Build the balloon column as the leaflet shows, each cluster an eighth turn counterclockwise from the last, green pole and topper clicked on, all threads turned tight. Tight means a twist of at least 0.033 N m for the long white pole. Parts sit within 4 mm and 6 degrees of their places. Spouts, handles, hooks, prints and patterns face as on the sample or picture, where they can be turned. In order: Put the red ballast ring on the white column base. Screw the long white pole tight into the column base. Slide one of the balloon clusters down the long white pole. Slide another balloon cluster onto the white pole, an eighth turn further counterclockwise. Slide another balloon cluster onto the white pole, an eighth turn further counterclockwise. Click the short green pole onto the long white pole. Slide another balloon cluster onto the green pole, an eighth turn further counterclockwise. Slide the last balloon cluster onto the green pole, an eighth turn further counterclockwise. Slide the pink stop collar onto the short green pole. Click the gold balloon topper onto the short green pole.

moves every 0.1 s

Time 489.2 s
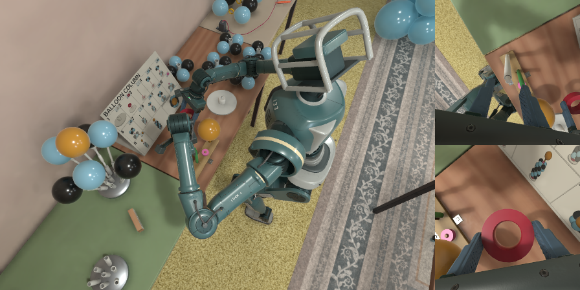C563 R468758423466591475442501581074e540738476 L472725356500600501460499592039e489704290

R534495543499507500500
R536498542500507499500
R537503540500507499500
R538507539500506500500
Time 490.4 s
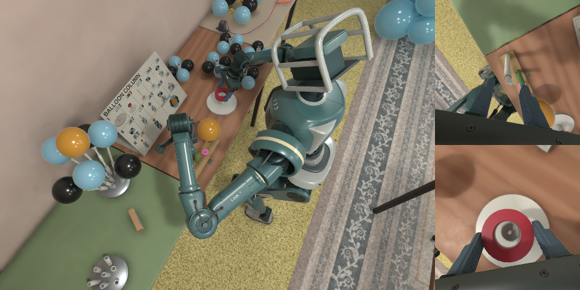C563 R506768460461591484462500592074e587746505 L472725356499600501460499592039e489704290

R500499500
R500499499500500500500
hold
R500499500
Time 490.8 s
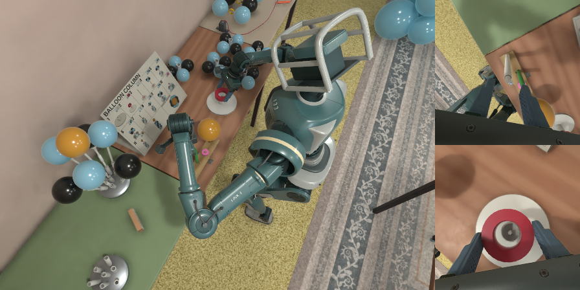C563 R506768460462591484462500593074e587746505 L472725356499600501460499592039e489704290

R500501501 L500505500
R500505501 L500513500e504498496
R500511501 L500522500e507497493
R500515500 L500529500
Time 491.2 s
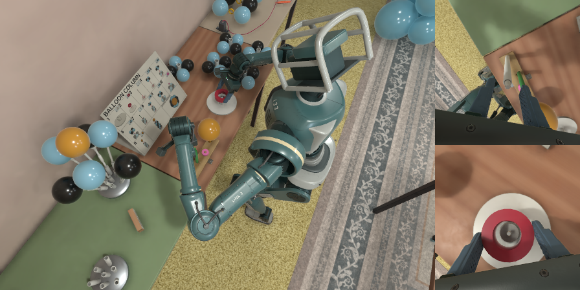C563 R506772461462591484462500593074e588747504 L472732356499600501460499592039e491704289

R500517500 L500532500
R500518500 L500529500
R500517501 L500524500
R501517500 L500520500
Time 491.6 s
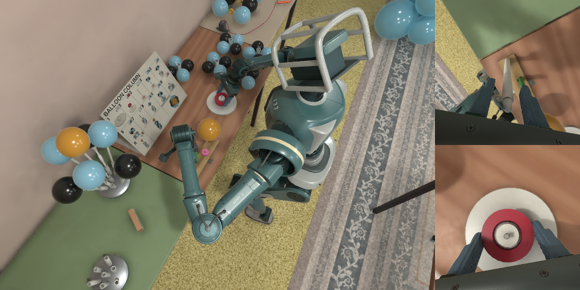C563 R506780461462591484462500593074e591749503 L472743356499600501460499592039e493706286

R500512500 L500515500500500500473
L500508500
R500500500
hold
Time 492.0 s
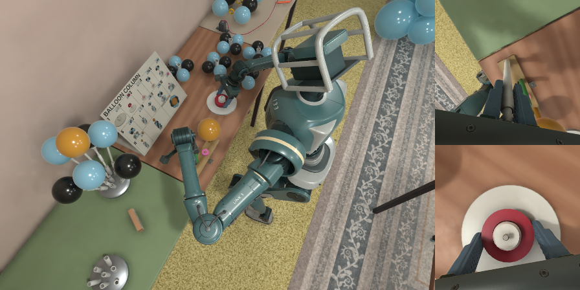C563 R506782461461591484462500593074e592749503 L472746356500600501460499592017e494707286

hold
hold
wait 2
R500501500499500500520 L500492500
L502482501
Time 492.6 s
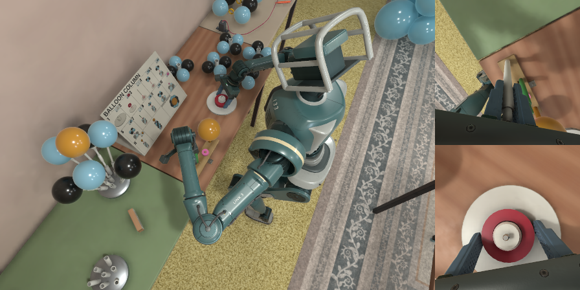C563 R506782461461591484462501593083e592749503 L472744356500600501460499592015e494706286

L508470505
R501498500 L516462509499499500500
R504490502 L524458516500497500500e482489519
R509480505e500498503 L531459522500495500500e481479522
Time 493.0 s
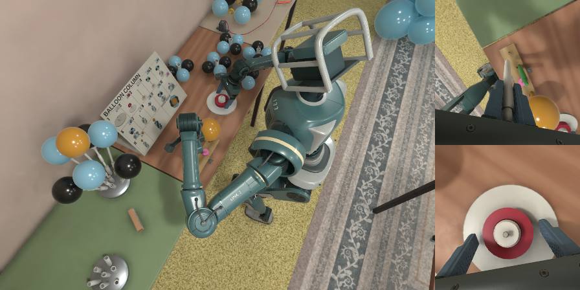C563 R507780461461591484462501593094e592749503 L480729361499600501457499590015e489704291

R514473513500501500500e510486512 L535462527500494500500e480469527
R519470522500501500496e519476517 L536466531500493500500e481462531
R524471534 L536470535500493499500e484456535
R528475540 L536474538500493499500e488453539
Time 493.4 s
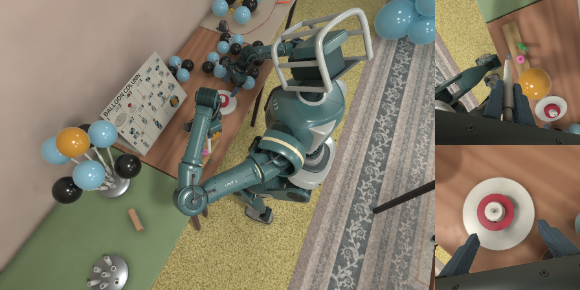C563 R516767472461591484463500593090e600741509 L495715374499600501449499586015e481689303

R531480544 L534478542500493499500e493451543
R533485544499501501500 L531483546500493500500e497452546
R534490540 L526489548500493500500e501457549
R535493537 L522494547501494500500e501470549
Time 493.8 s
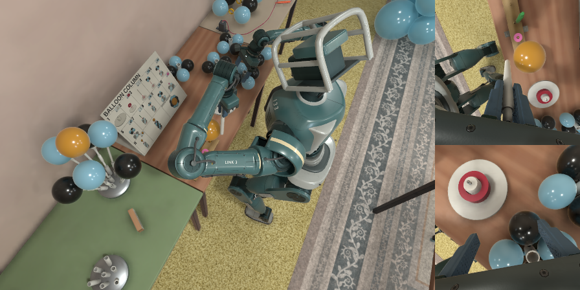C563 R530761489460590484463500593090e622721515 L507708393499600500441500580015e480669323

R533496531 L517500545501494499500e500482546
R531498527e525409491 L512504542501495499500
R530500524500500501500e516423484 L509506541501495500500
R527500522e513447483 L506510545501495500500
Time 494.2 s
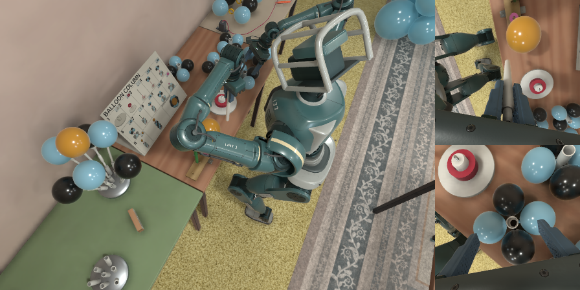C563 R541760498459590484463500593090e634686511 L512709408499600500435500576015e481663341

R524501518e510469486 L503514552501494500500
R515501511 L500519555501493500500
L497523554501493500500
R501501500 L493526553501493500500
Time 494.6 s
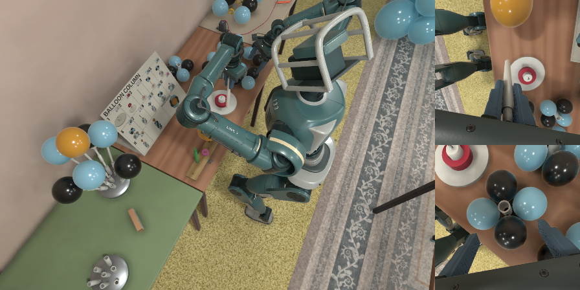C563 R548761503459590484463499593090e637677507 L512718433499600500427499569015e483664362

L491528552501494500500
L489529551501494500500
L488528549501493500500
L489524540501494500500
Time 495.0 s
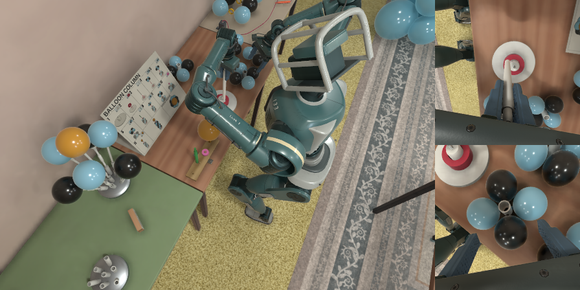C563 R548761503459590484463500593090e637678507 L508729454499600500421499561015e488671380

L492518529500496500500
L495510516
L498504506
L499501500501500500500
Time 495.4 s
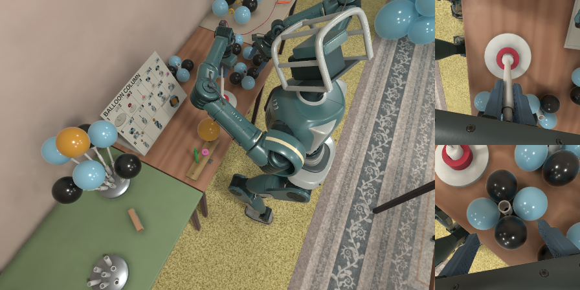C563 R548761503459590484463500593090e637678507 L506733459499600500419499559015e491675387

hold
hold
L500503501
L499506501
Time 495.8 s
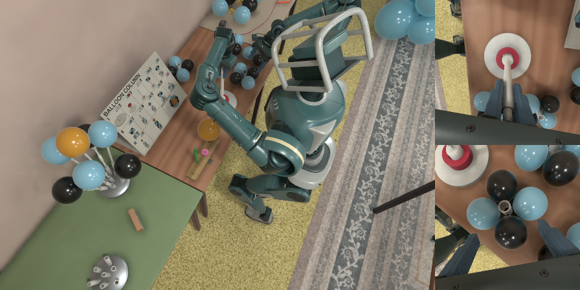C563 R548761503459590484463500593090e637678507 L506733459499600501419499559015e490675386

L499508500
L499507500
L500506500
L500505500
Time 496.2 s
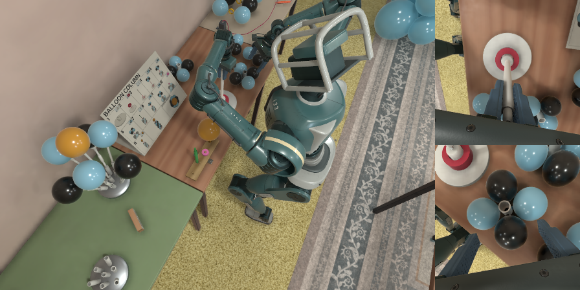C563 R548761503459590484463500593090e637678507 L505737459500600501419499559015e490677387

L500504500
hold
hold
L500501500501523500500
L500502500501546500500
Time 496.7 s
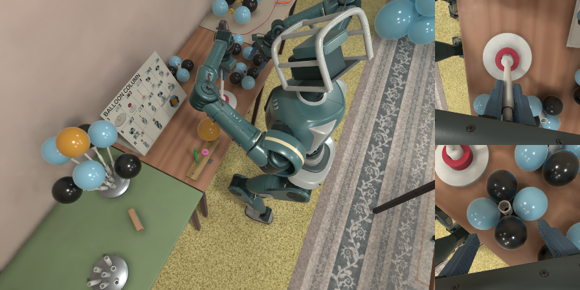C563 R548761503459590484463500593090e637678507 L506737459500600501426499568015e490677386

L500502500500558500500
L500502500500559500500
L500502500500559500500
L500502500500559500500
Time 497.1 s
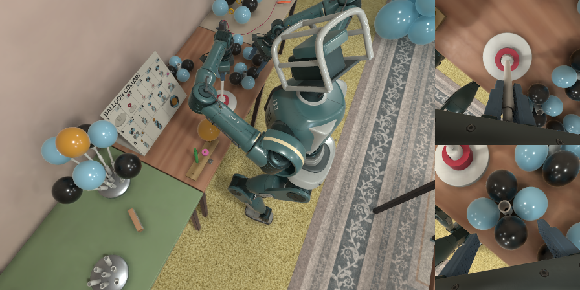C563 R548761503459590484463500593090e637678507 L506737459500600501500499600015e489681387

L500503500500559500500
L500503500501559500500
L500503500501559500500
L500503501501559500500
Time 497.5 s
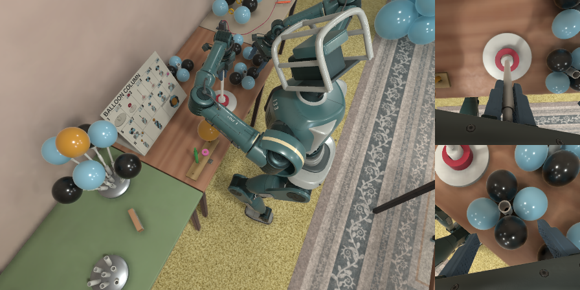C563 R548761503459590484463500593090e637678507 L506737459500600501574500567015e488684387

L500503501500559500500
L500504500500559500500
L500504500501559500500
L500504500501559500500
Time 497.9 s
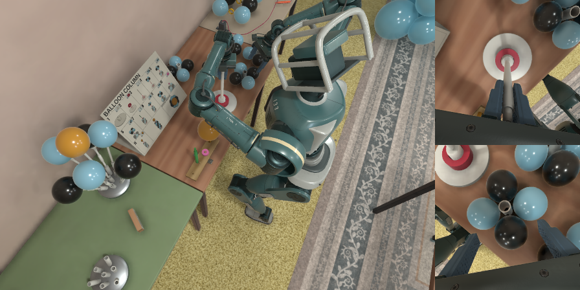C563 R548761503459590484463500593090e637678507 L505737459500600501599500490015e487686387

L500504500500559500500
L500504500500559500500
L500504500500558500500
L500504500500558500500
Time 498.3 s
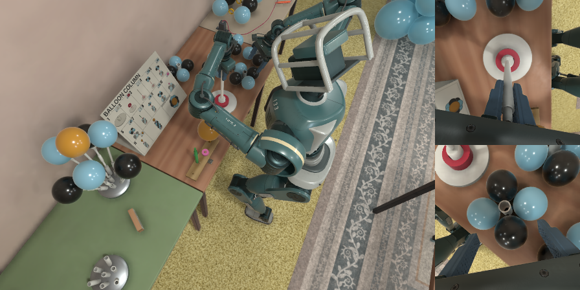C563 R548761503459590484463500593090e637678507 L505738459500600501559501420015e487689387

L500504501500559501500
L500504500500559501500
L500503500500559500500
L500503500500559500500
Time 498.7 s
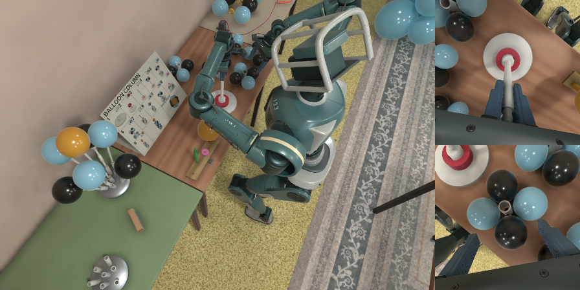C563 R548761503459590484463500593090e637678507 L505738459500600501480501402015e487690387

L500503500501559500500
L500503501501559500500
L500503501500559500500
L500503500500555500500
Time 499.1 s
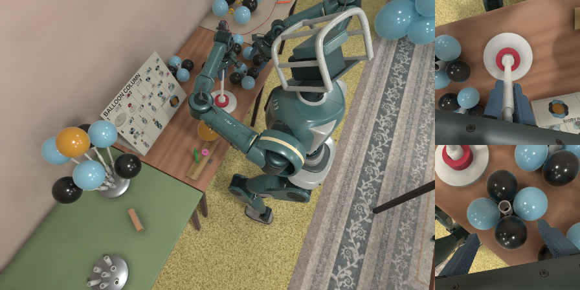C563 R548761503459590484463500593090e637678507 L505738459500600501414500449015e487691387

L500503500501536500500
hold
L500503500500503500500
hold
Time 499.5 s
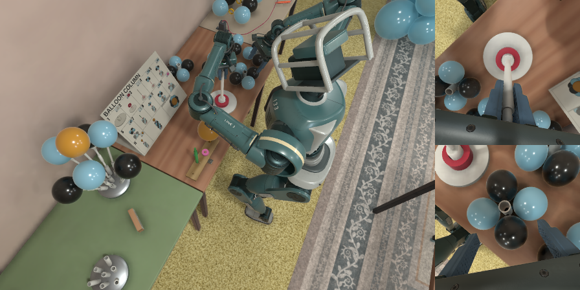C563 R548761503459590484463500593090e637678507 L505738459500600501402500478015e487692387

hold
L500501500500500500512
L500499500500495500500
L500498500500476499500
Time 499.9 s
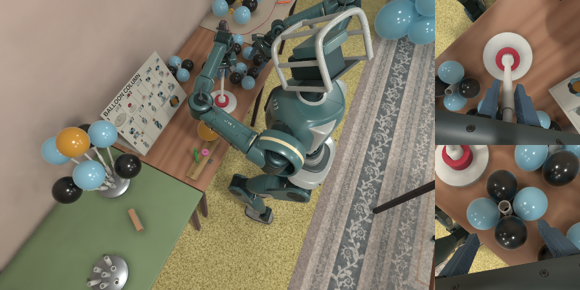C563 R548761503459590484463500593090e637678507 L505738459499600501403500476027e487692387

L500498500500455499500
L500500500500444500500
L500500500500442500500
L500500500500442499500
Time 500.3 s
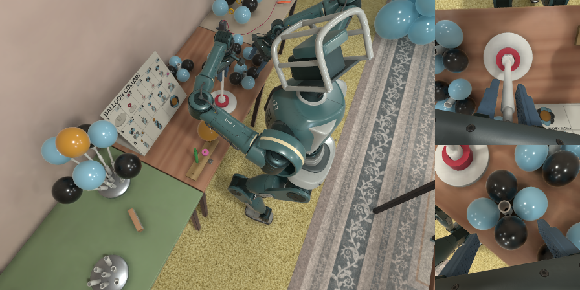C563 R548761503459590484463500593090e637678507 L505738459499600501434500424027e487691387

L500500500500442499500
L499500500500442500500
L500500500499442500500
L500500500500442499500
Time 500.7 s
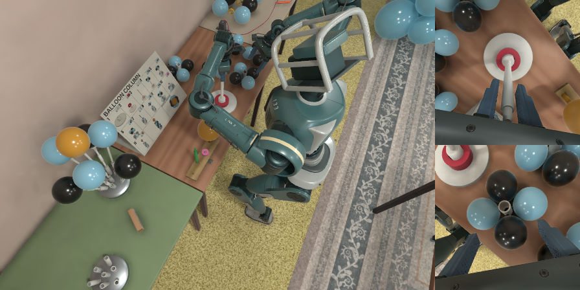C563 R548761503459590484463500593090e637678507 L505737459500600501522501402027e487689387

L500500500500442500500
L499500499500442500500
L500500500500442500500
L500500500500442500500
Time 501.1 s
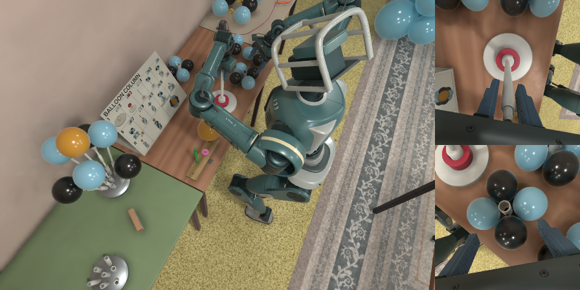C563 R548761503459590484463500593090e637678507 L505737459499600501587501451027e487688387

L500500500500442500500
L500500500500441500500
L500500500500441500500
L500500500500442499500
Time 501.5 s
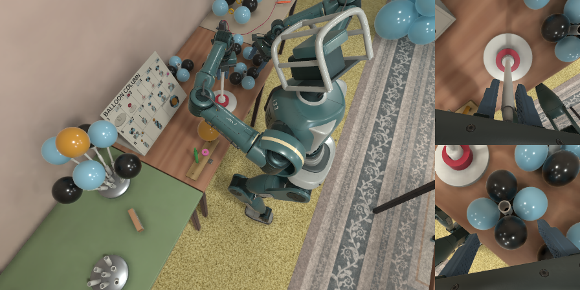C563 R548761503459590484463500593090e637678507 L505737459499600501595501532027e487686387

L500500500500442499500
L499500500500442500500
L500501499500442500500e502490499
L501501499500442500500
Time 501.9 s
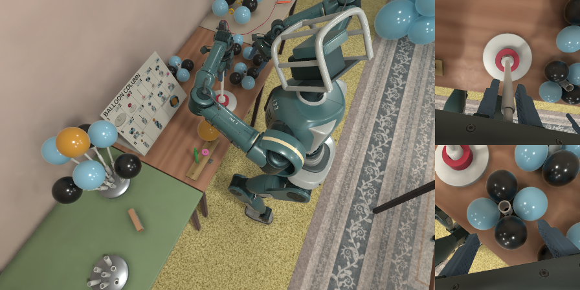C563 R548761503459590484463500593090e637678507 L505737459500600501549500587027e488683386

L500500500500442500500
L500499500500442500500
L500500500499442500500
L500500500500442500500
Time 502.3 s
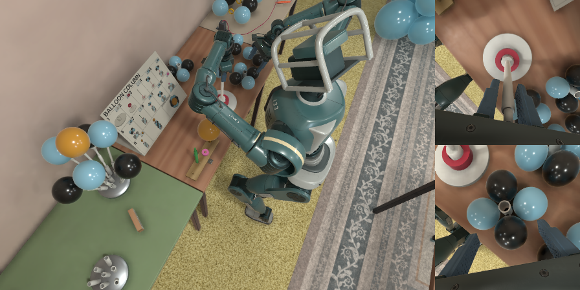C563 R548761503459590484463500593090e637678507 L505737459499600501459499591027e489679386

L500501500500445500485
L499500500500465500500
L500500500500491500500
L500500500500522500500
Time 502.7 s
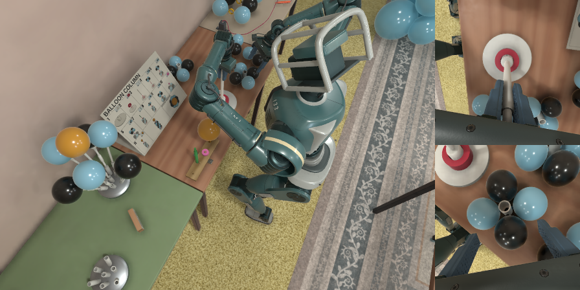C563 R548761503459590484463500593090e637678507 L505738459499600500420499560015e490677386

L500501500500545500500
L500501500500556500500
L500501500500558500500
L500501500500558500500
